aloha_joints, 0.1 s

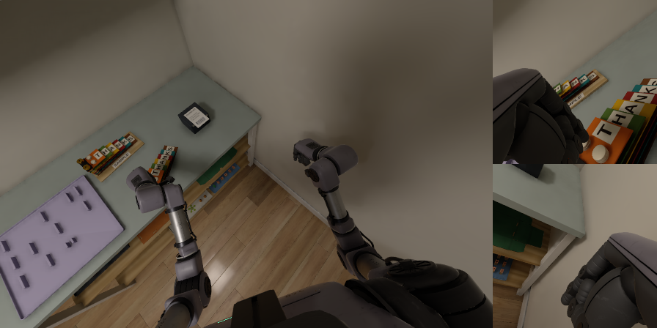R joints -7 18 133 18 -87 5, 410 -300 147, 0 0 -100, 99 15 0, 0, tips 21 44 80, 20 48 125, 5 43 75, -11 40 66, -27 37 60. L joints 3 -5 103 -34 -58 35, 527 318 107, 26 15 -95, -81 -50 -30, 0, tips 21 -44 81, 20 -46 124, 5 -43 74, -11 -40 66, -27 -37 59. Torso joints 557. Base. Head -17 69. Camera 213 -16 784, 34 -11 -93, -29 -96 0
[0.049, -0.092, 1.793, -0.595, -1.016, 0.608, 0.00, 0.021, -0.044, 0.081, 0.020, -0.046, 0.124, 0.005, -0.043, 0.074, -0.011, -0.040, 0.066, -0.027, -0.037, 0.059, -0.123, 0.306, 2.323, 0.308, -1.521, 0.084, 0.00, 0.021, 0.044, 0.080, 0.020, 0.048, 0.125, 0.005, 0.043, 0.075, -0.011, 0.040, 0.066, -0.027, 0.037, 0.060, 0.557, 0.000, 0.000, 0.000, -0.299, 1.201]

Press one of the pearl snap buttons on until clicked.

[0.022, -0.090, 1.783, -0.617, -0.943, 0.621, 0.00, 0.021, -0.044, 0.081, 0.020, -0.046, 0.125, 0.005, -0.043, 0.074, -0.011, -0.040, 0.066, -0.027, -0.037, 0.060, -0.122, 0.305, 2.323, 0.307, -1.520, 0.083, 0.00, 0.021, 0.044, 0.081, 0.020, 0.048, 0.125, 0.005, 0.044, 0.075, -0.011, 0.040, 0.066, -0.027, 0.037, 0.059, 0.557, 0.000, 0.000, 0.000, -0.296, 1.201]
